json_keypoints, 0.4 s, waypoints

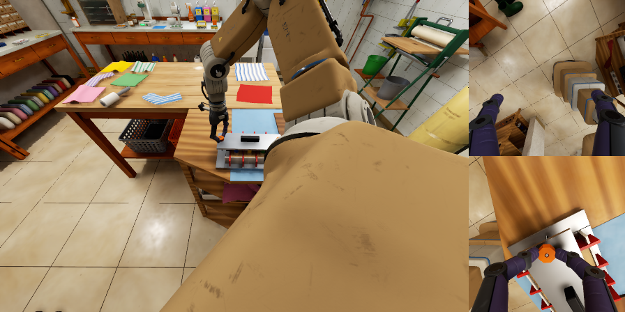R 351 -463 101, 0 0 -100, -2 -100 0, 20, tips 0 -18 145, 0 18 146. L 330 336 340, 0 0 -100, 0 -100 0, 126, tips 0 75 146, 0 -74 147. Base. Head -60 50. Camera 55 -68 565, 32 -55 -77, -87 -50 0
{"right": {"points": [351.7, -462.9, 221.3, 351.5, -443.2, 101.3, 350.7, -482.8, 101.3], "thumb": [0.0, -18.4, 145.5], "index": [0.0, 17.8, 146.3]}, "left": {"points": [330.7, 335.7, 459.8, 330.6, 262.6, 339.8, 330.4, 408.7, 339.8], "thumb": [0.0, 74.6, 146.0], "index": [0.0, -74.1, 146.5]}, "base": [0.0, 0.0, 0.000], "head": [-1.045, 0.874]}

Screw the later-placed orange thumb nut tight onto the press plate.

{"right": {"points": [352.2, -462.8, 221.5, 358.8, -453.1, 101.5, 344.7, -473.4, 101.6], "thumb": [0.0, 4.0, 134.9], "index": [0.0, -14.6, 128.8]}, "left": {"points": [330.6, 335.8, 459.7, 330.6, 262.6, 339.8, 330.4, 408.7, 339.7]}}
